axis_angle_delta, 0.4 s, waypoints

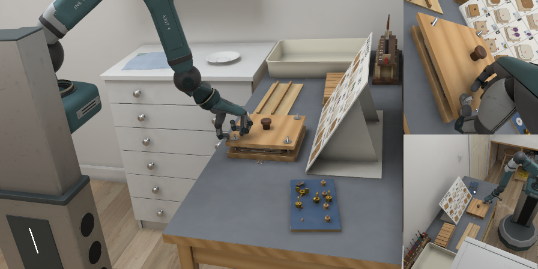R 269 -432 56, -7 -4 -100, 51 -86 0, 17, tips 17 25 107, 17 69 108, 6 44 64. Base. Camera -950 -848 711, 83 35 -44, 33 -93 -12

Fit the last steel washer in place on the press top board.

position: -1.4 -1.5 4.4; rotation: 0.50 0.08 -0.86 3.2; gripper: 3.2; thumb: -0.2 -1.3 0.6; index: -0.2 1.3 0.6; middle: 0.0 -0.1 0.8
base: 0.0 0.0 0.0
